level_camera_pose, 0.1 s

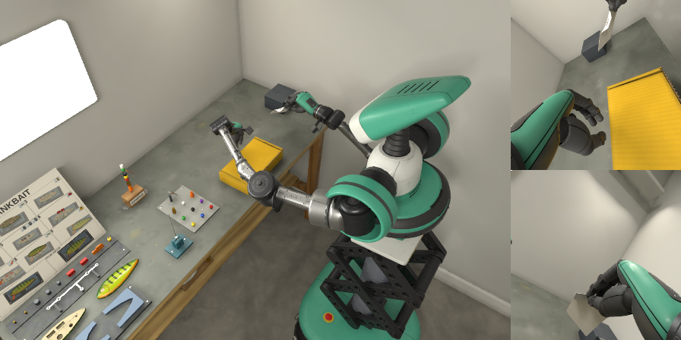R 98 1032 1323, -62 59 51, -42 -81 41, 0, tips 15 42 124, 23 49 125, 5 49 125, -12 48 121, -27 49 110. L -114 1121 1197, 2 100 2, -25 3 -97, 16, tips 15 -31 124, 23 -62 125, 6 -62 126, -10 -40 66, -21 -39 60. Base. Camera 1230, -3 73 68, 100 4 0
R525758581438559551458419541000t500500500i500500500m500500500r500500500l500500500 L472780549502600502475503403016t500500500i500500500m500500500r500500500l500500500 B500500500

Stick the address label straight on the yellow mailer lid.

R519760566437558552459418540000t501515494i498494497m500497498 L471780549502600503475503403016
